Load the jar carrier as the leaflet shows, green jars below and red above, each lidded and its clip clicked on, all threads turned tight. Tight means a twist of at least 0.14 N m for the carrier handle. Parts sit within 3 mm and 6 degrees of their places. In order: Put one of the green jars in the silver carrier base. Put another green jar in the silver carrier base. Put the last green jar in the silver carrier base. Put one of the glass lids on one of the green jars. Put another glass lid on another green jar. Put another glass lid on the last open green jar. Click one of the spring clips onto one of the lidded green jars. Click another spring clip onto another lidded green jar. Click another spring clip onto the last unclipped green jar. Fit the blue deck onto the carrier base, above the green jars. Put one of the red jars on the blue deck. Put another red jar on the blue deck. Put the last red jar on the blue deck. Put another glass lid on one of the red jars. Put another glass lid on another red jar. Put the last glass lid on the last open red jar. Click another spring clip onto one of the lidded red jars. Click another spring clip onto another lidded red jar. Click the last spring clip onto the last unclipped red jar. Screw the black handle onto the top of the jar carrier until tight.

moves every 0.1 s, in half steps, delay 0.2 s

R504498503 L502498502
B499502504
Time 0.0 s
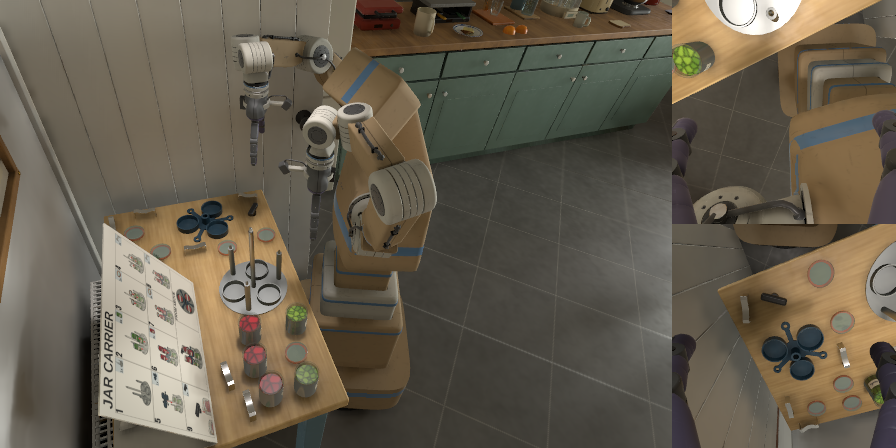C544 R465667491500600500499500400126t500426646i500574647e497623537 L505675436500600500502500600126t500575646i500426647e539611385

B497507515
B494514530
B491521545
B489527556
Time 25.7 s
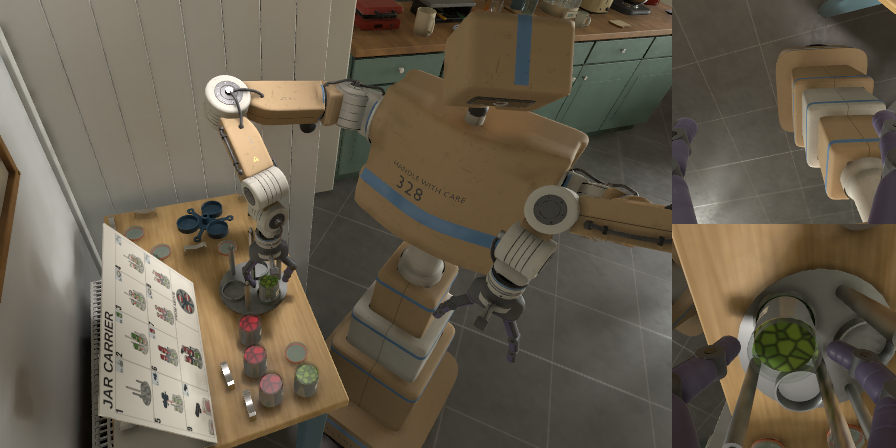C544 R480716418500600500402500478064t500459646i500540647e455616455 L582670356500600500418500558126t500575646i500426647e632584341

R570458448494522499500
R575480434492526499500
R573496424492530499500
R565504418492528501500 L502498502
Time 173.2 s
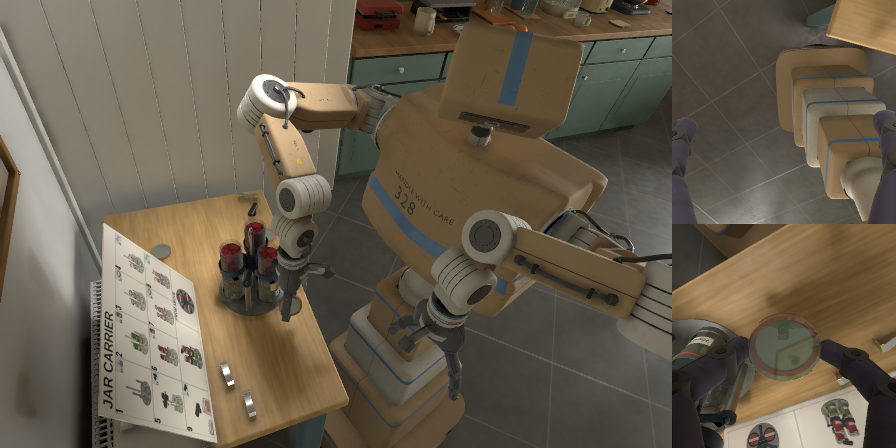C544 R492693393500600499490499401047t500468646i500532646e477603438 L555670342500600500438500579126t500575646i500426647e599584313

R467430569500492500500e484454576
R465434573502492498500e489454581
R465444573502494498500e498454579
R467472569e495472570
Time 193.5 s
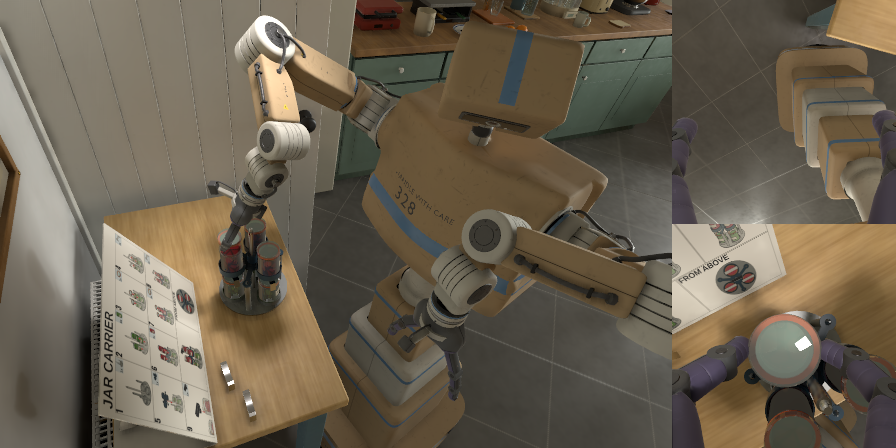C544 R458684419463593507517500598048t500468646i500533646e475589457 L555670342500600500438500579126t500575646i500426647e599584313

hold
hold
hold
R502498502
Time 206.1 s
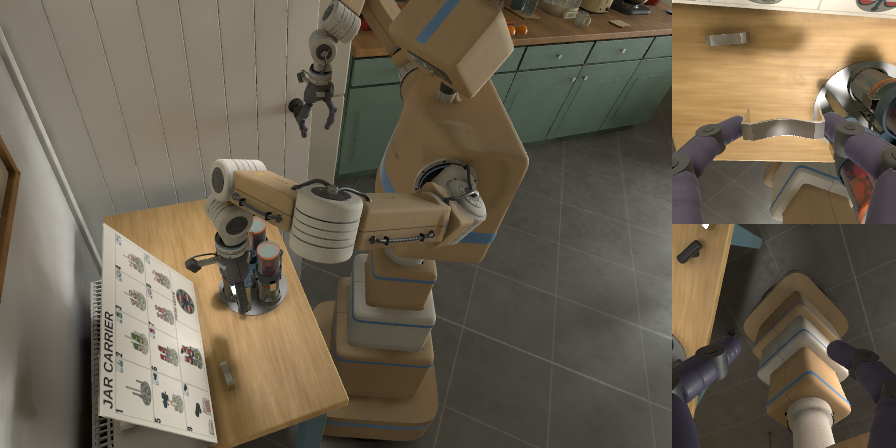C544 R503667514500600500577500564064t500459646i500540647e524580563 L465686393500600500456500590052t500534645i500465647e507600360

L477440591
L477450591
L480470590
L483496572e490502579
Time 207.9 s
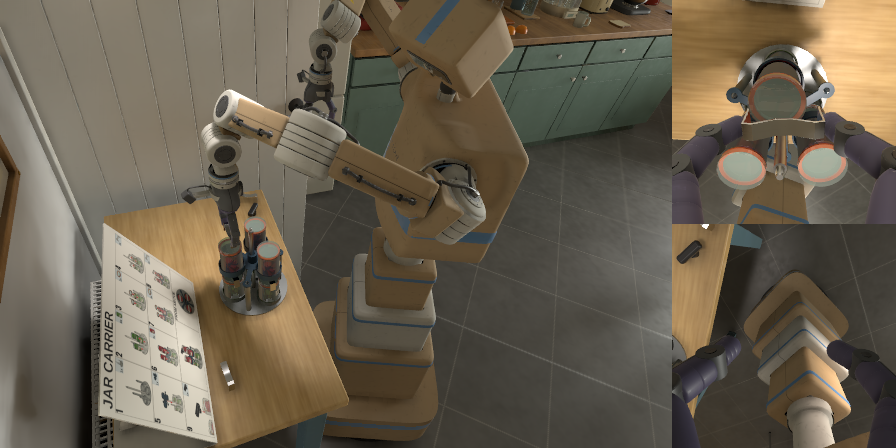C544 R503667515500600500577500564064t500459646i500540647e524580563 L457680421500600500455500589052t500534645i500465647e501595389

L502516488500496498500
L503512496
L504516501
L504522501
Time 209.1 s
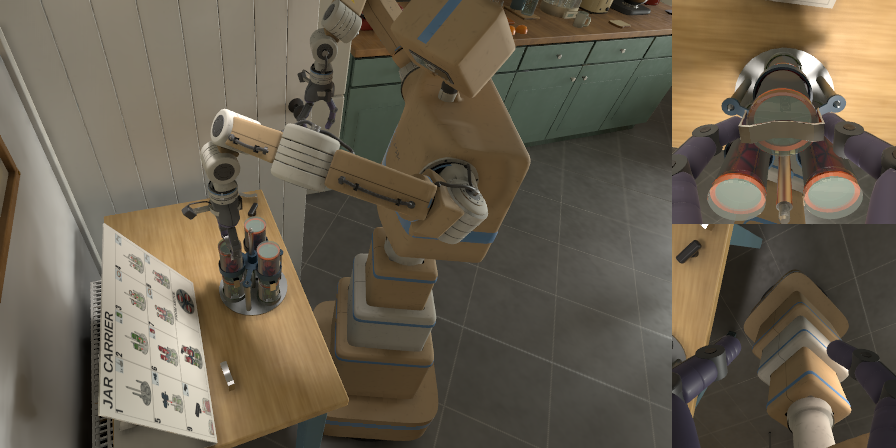C544 R503667515500600500577500564064t500459646i500540647e524581563 L457689419501600500453500588052t500533645i500464645e498601388

L505508497
L505494497
L505494497
L505494497
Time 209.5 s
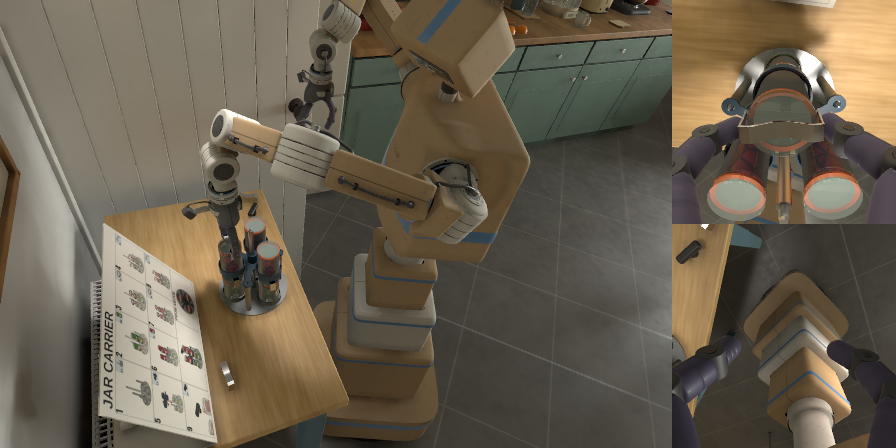C544 R503667515500600500577500564064t500459646i500540647e524581563 L457689419501600500453501588052t500533645i500464645e499601389

hold
hold
hold
hold
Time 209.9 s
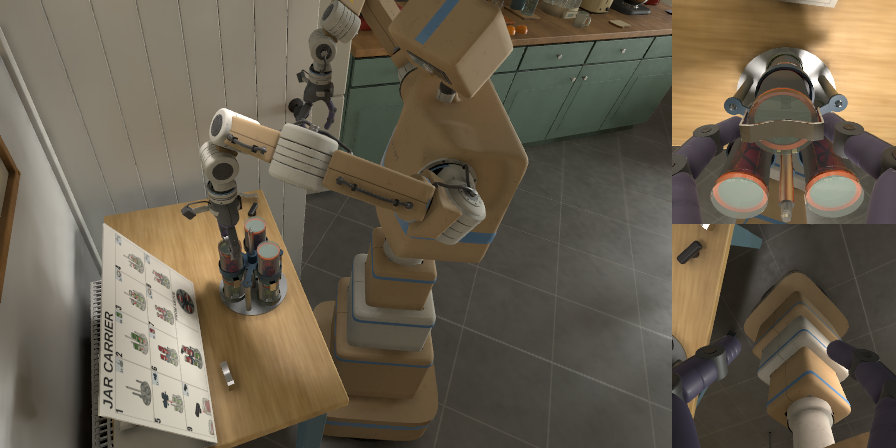C544 R503667514500600500577500564064t500459646i500540647e524580563 L457689419501600500453501588053t500533645i500464646e499600388

L502492500
L502490498
L504490499
hold
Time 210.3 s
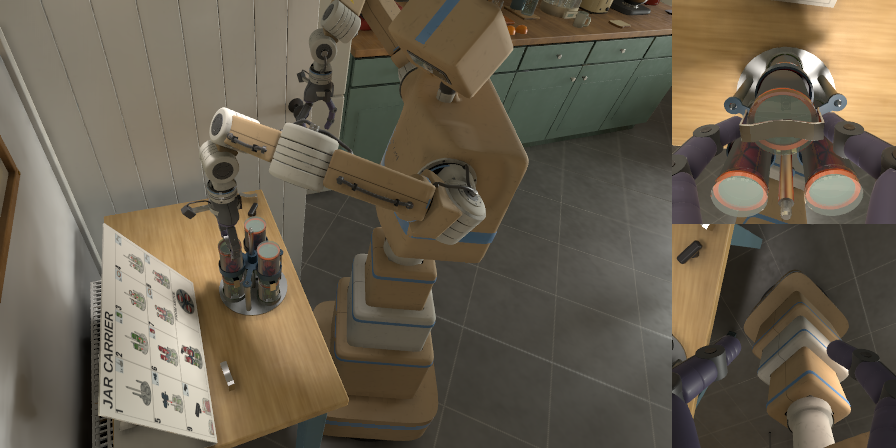C544 R503667515500600500577500564064t500459646i500540647e524580563 L457688419501600500453501588053t500533645i500464646e499600388

hold
hold
L502502498
L502508498
hold
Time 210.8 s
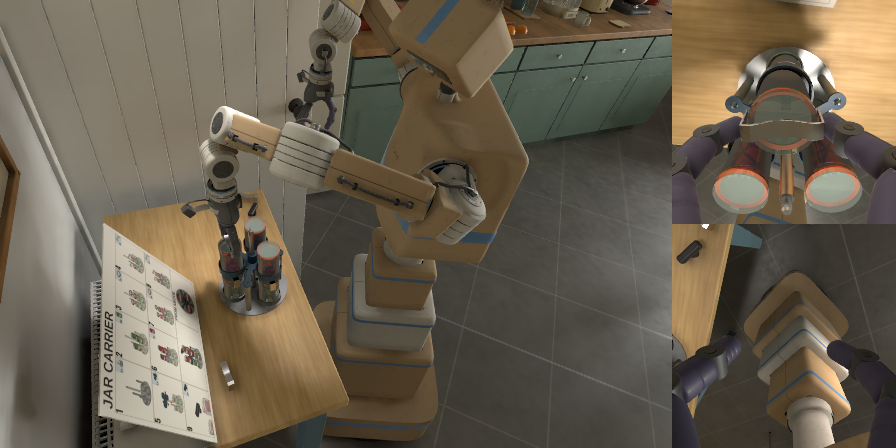C544 R503667514500600500577500564064t500459646i500540647e524580563 L457688419501600500453501588053t500533645i500464646e499600388

L504500501
hold
hold
Lt500475493i500538488
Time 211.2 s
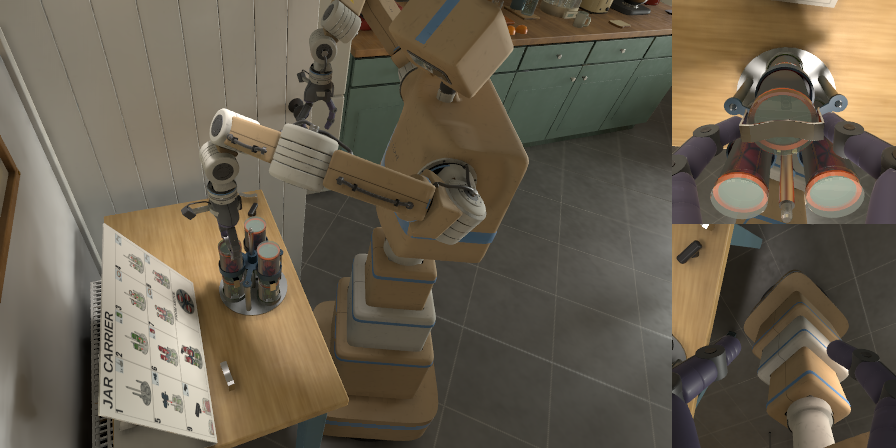C544 R503667514500600500577500564064t500459646i500540647e524580563 L457689419501600500453501588053t500533645i500464645e499601388

Lt500491498i500514498
Lt500501500i500499500
Lt500503500i500497500
Lt500503500i500497500
hold
L502492498
L503470494t500502500i500501500
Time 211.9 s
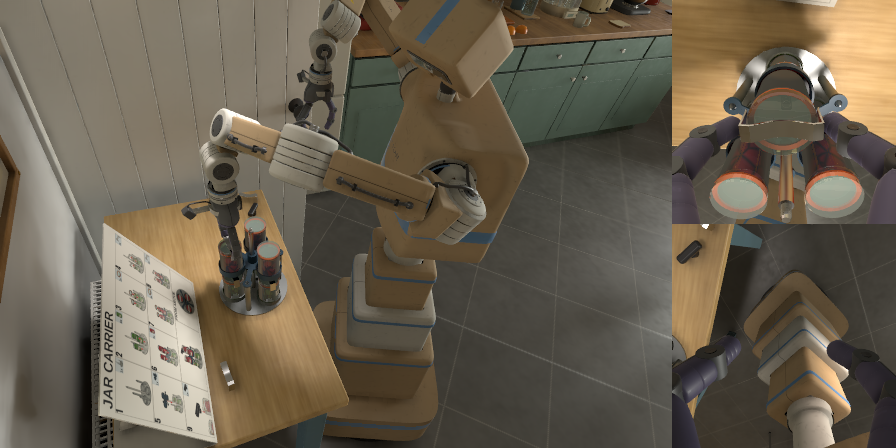C544 R503667515500600500577500564064t500459646i500540647e524580563 L457689419501600500453501588060t500537645i500460646e499601388

L504446487t500502501
L509444461t500502501i500500501
L510456431
L514488409
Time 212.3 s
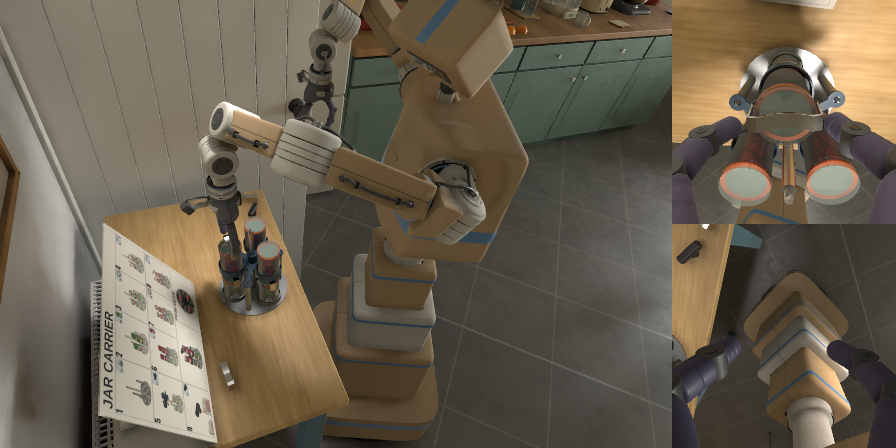C544 R503667515500600500577500564064t500459646i500540647e524580563 L457680415501600500453501588062t500539646i500461646e501595385

L514514399
L514530397
L513534403500498500500
L515538405
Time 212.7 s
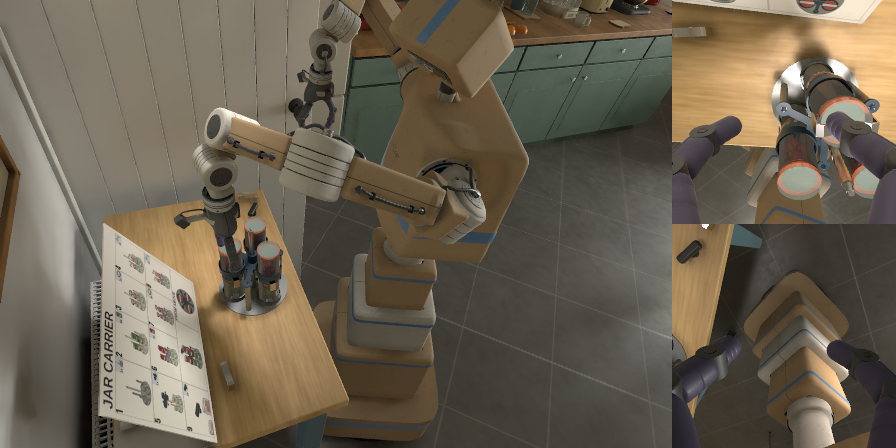C544 R503667514500600500577500564064t500459646i500540647e524580563 L459681398501600500453500588063t500540646i500460647e505595369

L515544407500498502500e513536439
L514552411e512544443
L511560417e508552453
L511570429e505562460
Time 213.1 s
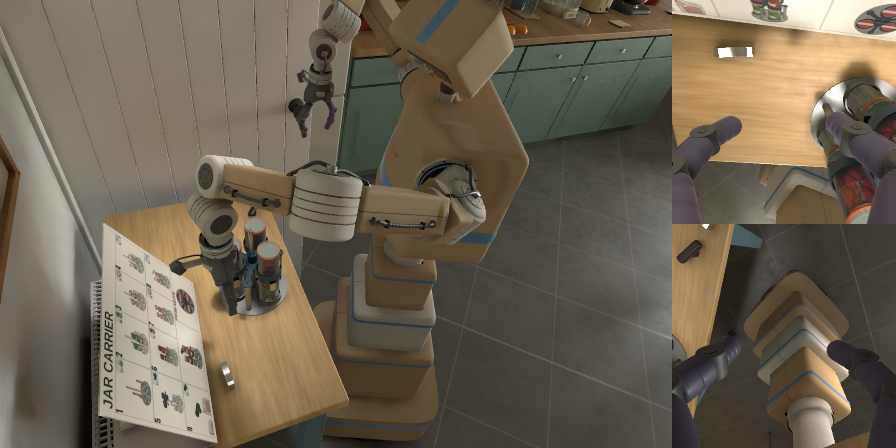C544 R503667514500600500577500564064t500459646i500540647e524580563 L462691377501600501452500588063t500540646i500460647e509602354

L511578439498498502500e504566468
L508580457e499562482
L505582470e496562489
L502572486
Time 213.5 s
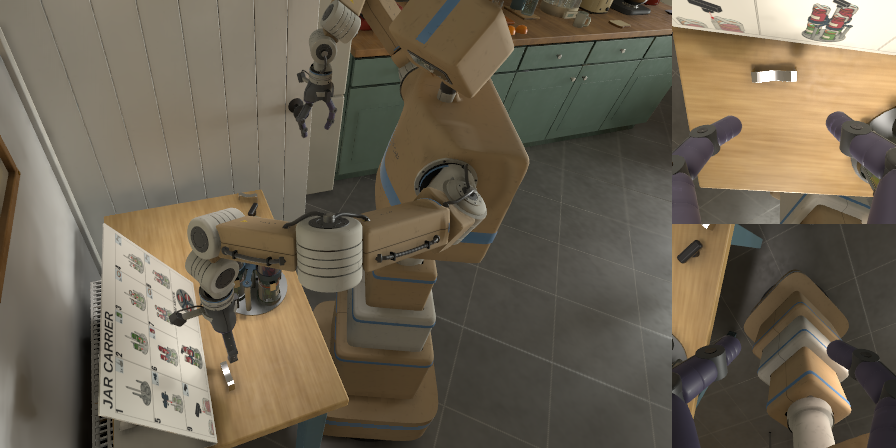C544 R503667514500600500577500564064t500459646i500540647e524581563 L464709361501600500451500587063t500540646i500460647e510615347

L503556494
L504528501
hold
hold
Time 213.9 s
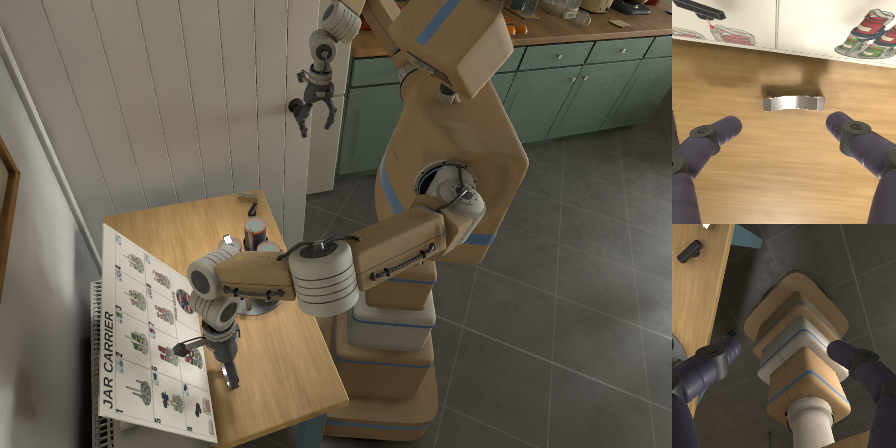C544 R503667514500600500577500564064t500459646i500540647e524581563 L464722359501600500451500587063t500540646i500460647e509623347

L502496502
L502498502t500503500i500497500
L498510510500502500500
L495522515t500503500
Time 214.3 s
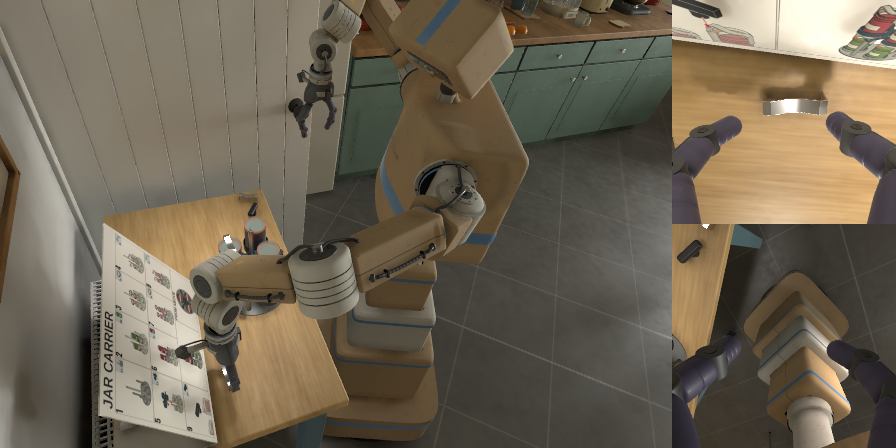C544 R503667514500600500577500564064t500459646i500540647e524581563 L464722359500600500451500587063t500540646i500460647e509624347

L498532514500502500500
L501536506
L502528500
L504518501
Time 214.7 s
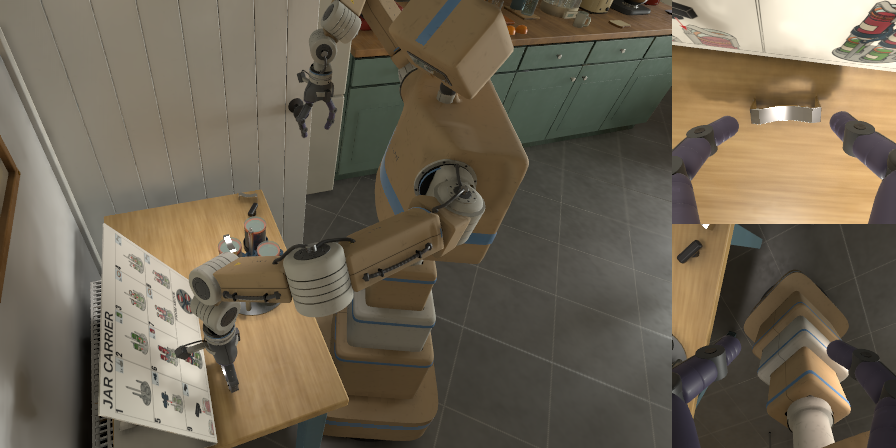C544 R503667514500600500577500564064t500459646i500540647e524581563 L463728361501600500452500588069t500543646i500458647e507628350

hold
hold
hold
L502498500
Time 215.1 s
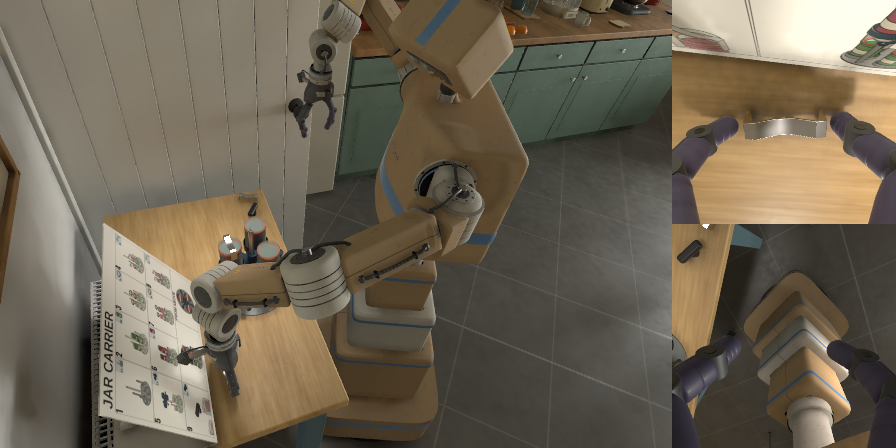C544 R503667514500600500577500564064t500459646i500540647e524581563 L463732361500600500453500588069t500543646i500458647e507630351

Lt500495500i500505500
hold
L504496503t500495500i500505500
Lt500495500i500505500
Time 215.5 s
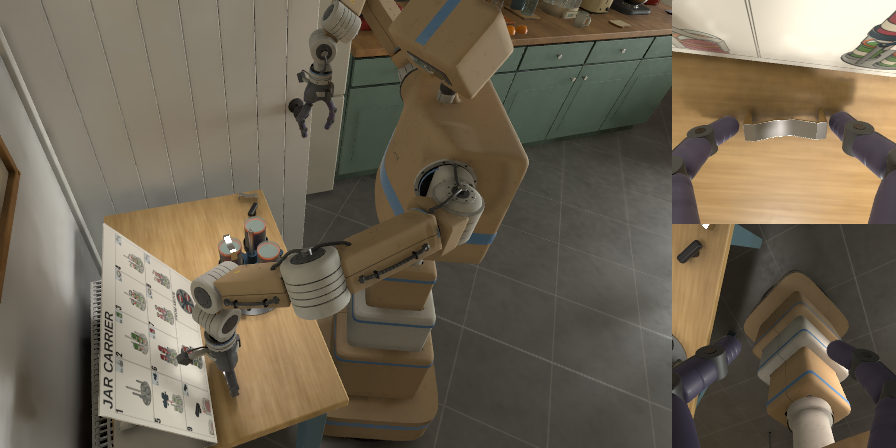C544 R503667514500600500577500564064t500459646i500540647e524581563 L463732361500600500453500588061t500539646i500461647e507630351

Lt500495500i500505500
Lt500499500i500501500
Lt500488497i500519496
Lt500476493i500536488
L502492502t500467488i500548479
L504468503i500547480
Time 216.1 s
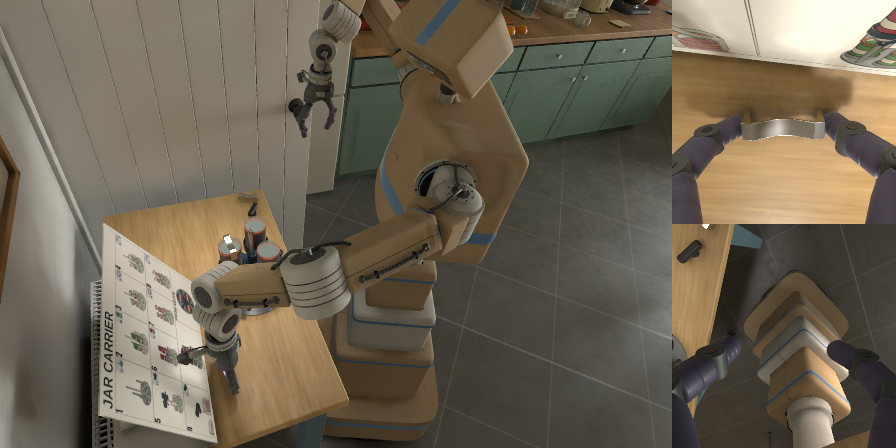C544 R503667514500600500577500564064t500459646i500540647e524581563 L463732361500600500452500588053t500535646i500465646e507630351

L505438507t500466488i500548479
L507414518
L511404528
L515402543
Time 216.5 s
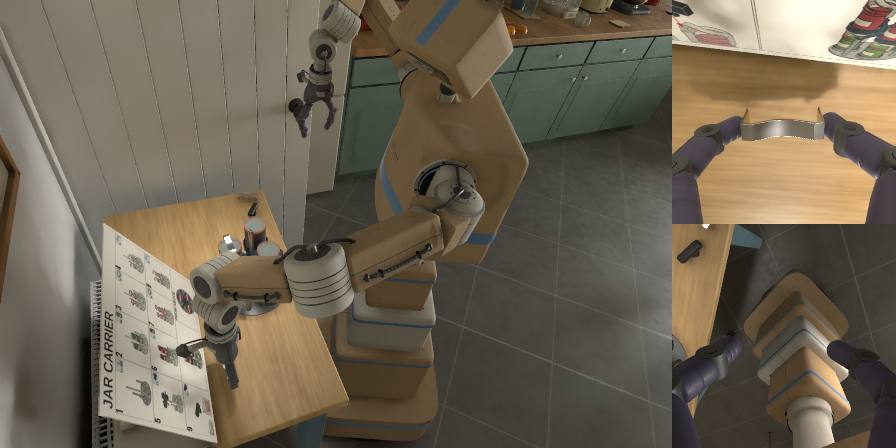C544 R503667514500600500577500564064t500459646i500540647e524581563 L463721362500600500453500588053t500534645i500465646e509623348

L516404556
L521410567500500498500
L523420573e493450525
L526428580500502498500e492442535
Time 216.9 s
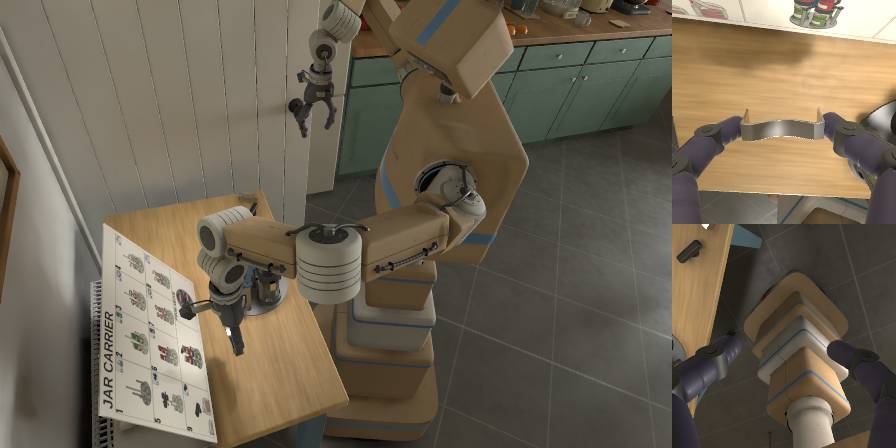C544 R503667514500600500577500564064t500459646i500540647e524581563 L467699375499600500453499588053t500534645i500465646e510612348

L527430586e490438547
L527438586e491444551
L528440590e494442556
L530440591e493448560
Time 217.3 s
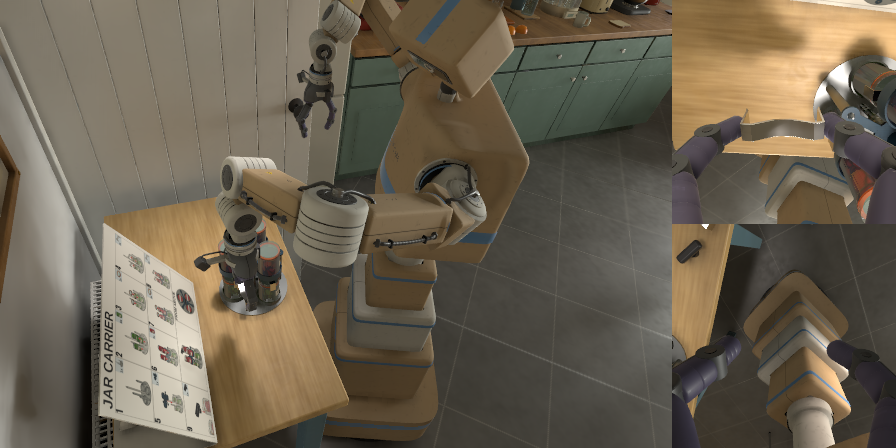C544 R503667514500600500577500564064t500459646i500540647e524580563 L471686391499600500453500589053t500534645i500465646e509599356

L530444591
L529460588
R502498500 L526480584e491474563
L518512558e490490547
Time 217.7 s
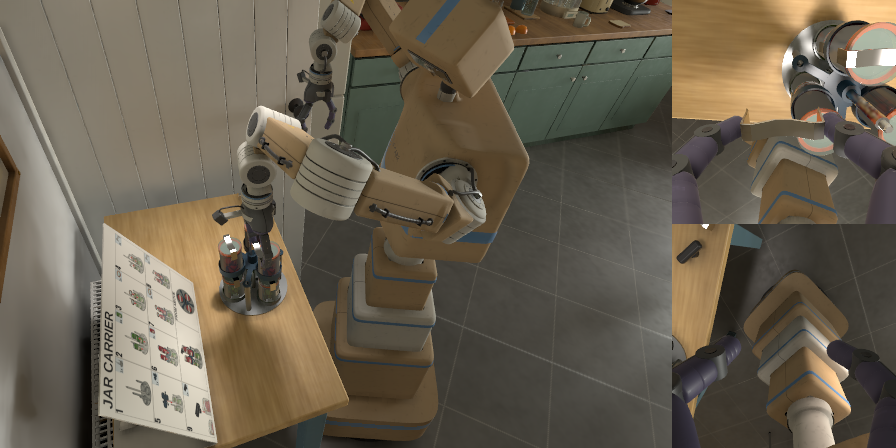C544 R503667514500600500577500564064t500459646i500540647e524580563 L477676410500600500453500588053t500534645i500465646e508590368

L511532530
L506526509
hold
L502500498
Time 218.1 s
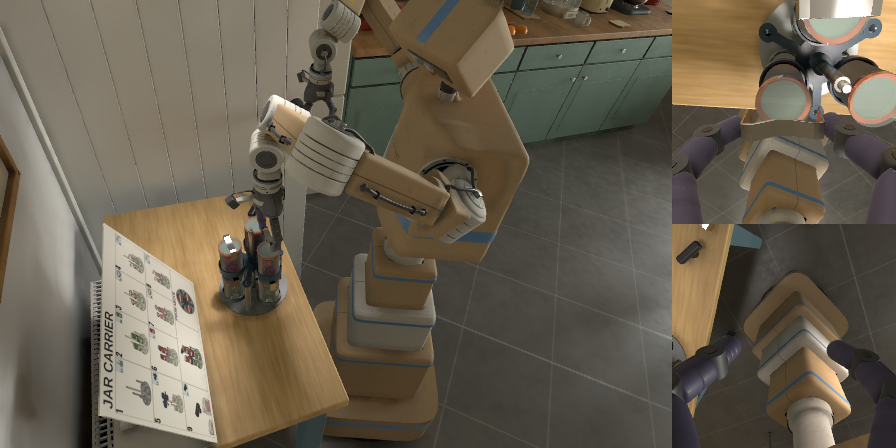C544 R503667515500600500577500564064t500459646i500540647e524580563 L480680419500600500453500589053t500534645i500465646e506590375

hold
hold
L500506500
L498514500500498500500
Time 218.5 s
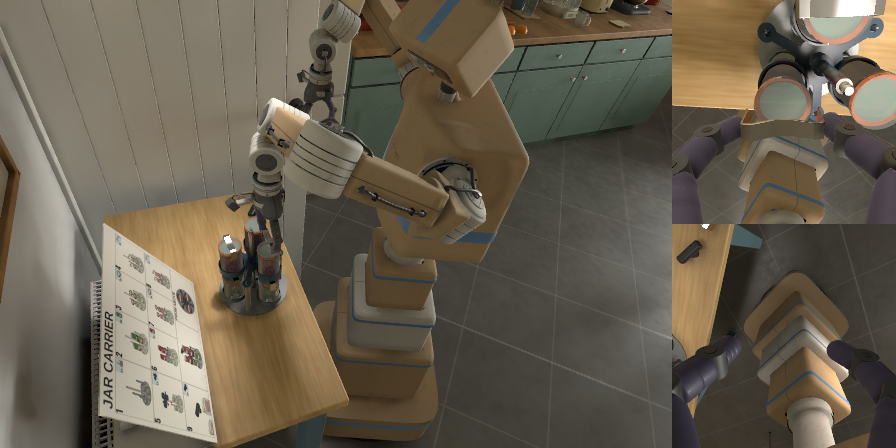C544 R503667515500600500577500564064t500459646i500540647e524580563 L479680419500600500453500589053t500534645i500465646e506590374

L500514500
L502512500
L504516501
L504522499
